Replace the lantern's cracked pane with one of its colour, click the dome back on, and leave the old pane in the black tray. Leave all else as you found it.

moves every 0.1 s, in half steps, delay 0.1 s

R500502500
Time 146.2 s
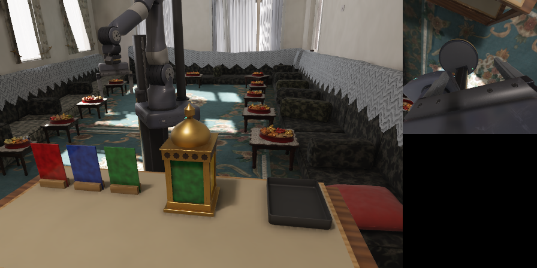C520 R412558540500600500410500457110e446456602

B503501500
B512505500
B524509500
B536514500
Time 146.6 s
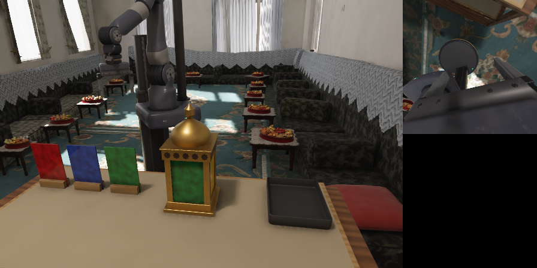C520 R414558538500600500410500457110e448456601

B545517500
B551520500
B556522500
B558523501
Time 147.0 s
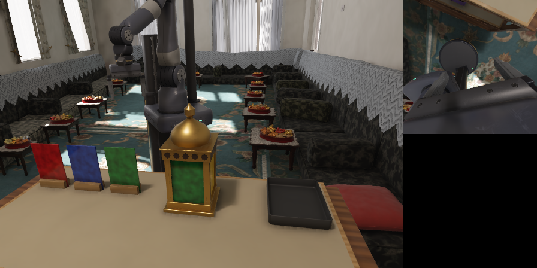C520 R430558522500600500410500457110e462456587

B558522501
B556521500
B551520500
B542517500
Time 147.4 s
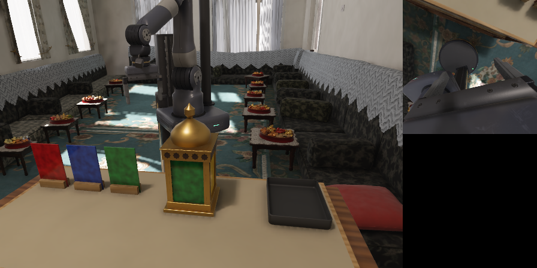C520 R450558504500600500410500457110e481456568

B531512500
B520508500
B509503500
hold
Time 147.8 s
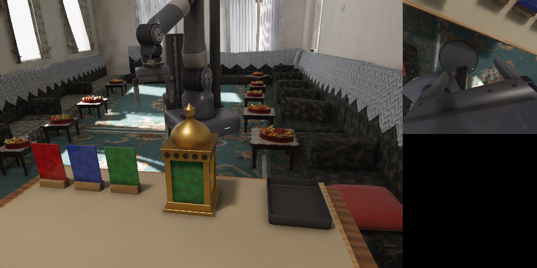C520 R459558495500600500410500457110e493456558

hold
hold
hold
R511488479500490500496
